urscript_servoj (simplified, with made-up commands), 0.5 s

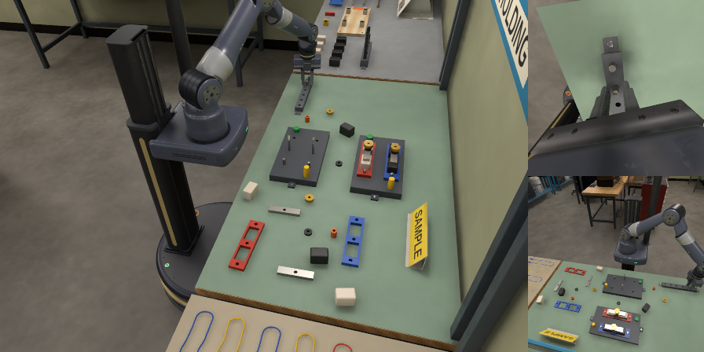R joints -61 58 67 0 54 141, 330 483 878, 1 1 -100, 99 17 1, 24. Torso joints 546. Base. Camera 631 -1111 1816, -23 70 -67, 96 26 -6
servoj([-1.0610, 1.0079, 1.1766, -0.0018, 0.9473, 2.4633])
rq_move(199)
set_torso([0.546])
set_base([0.000, 0.000, 0.0000])

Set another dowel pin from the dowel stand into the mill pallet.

servoj([-1.0612, 1.0078, 1.1782, -0.0020, 0.9460, 2.4635])
rq_move(255)
